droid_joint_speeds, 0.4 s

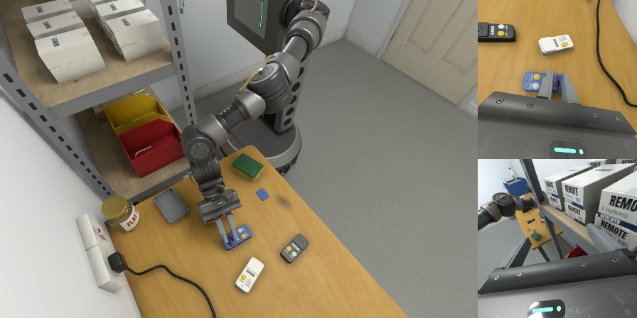R joints 85 32 -46 133 -64 -20 -57, 478 -6 369, 46 85 -27, 88 -47 1, 110. L joints 93 35 -123 47 -73 -26 7, 645 639 51, 12 74 -66, 99 -16 0, 17. Torso joints 597. Camera 765 848 772, -33 -47 -82, -83 56 1

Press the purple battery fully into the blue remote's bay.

[0.00, 0.00, 0.00, 0.00, 0.00, 0.00, 0.00, 0.00, 0.19, 0.49, 0.05, 0.76, 0.40, -0.19, -0.52, 0.84, 0.002]
